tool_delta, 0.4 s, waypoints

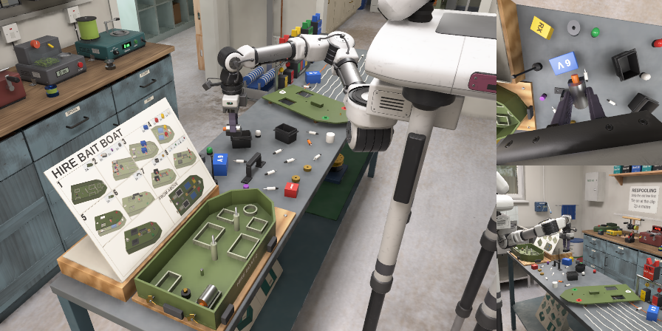R -59 634 1211, 1 100 0, 11 0 99, 27. Base. Camera 790, -1 55 84, 100 2 0

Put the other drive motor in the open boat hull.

R519363462500501460473 B500500500
